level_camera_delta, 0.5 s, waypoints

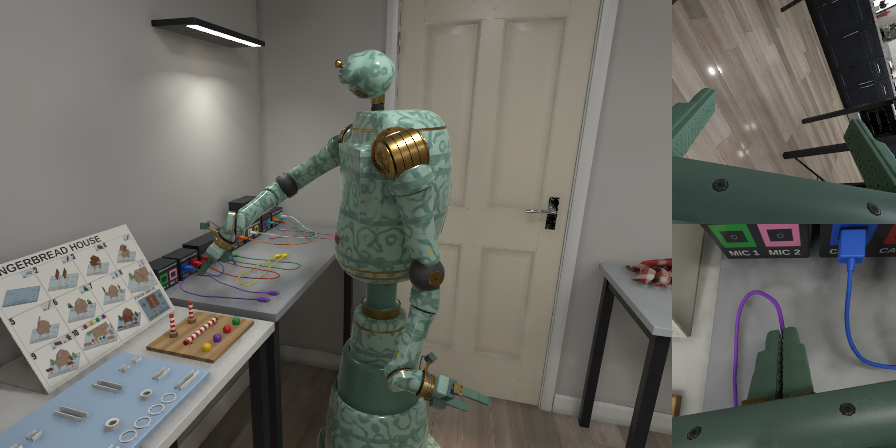R -445 518 1305, -60 80 1, 4 2 100, 2. L 371 746 945, 94 32 -14, 14 -72 -68, 110. Base. Camera 1437, 0 26 97, 100 -1 0

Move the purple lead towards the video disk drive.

R563387483493500515498 L500500500500500500500 B500500500
